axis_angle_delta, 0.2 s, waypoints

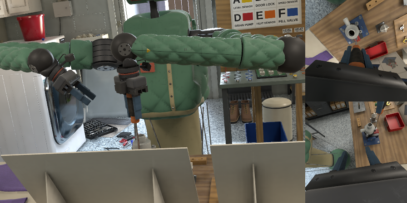R 551 -192 243, 0 71 -70, 100 0 0, 55. L 681 -12 216, 0 0 -100, 69 73 0, 29. Camera 1869 259 584, -95 -17 -27, -14 98 -12

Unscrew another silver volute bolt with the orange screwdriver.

right position: 0.0 0.0 0.0; rotation: -0.55 -0.54 -0.63 0.1
left position: 0.0 -0.1 -0.1; rotation: 0.00 0.00 1.00 28.3; gripper: 0.0
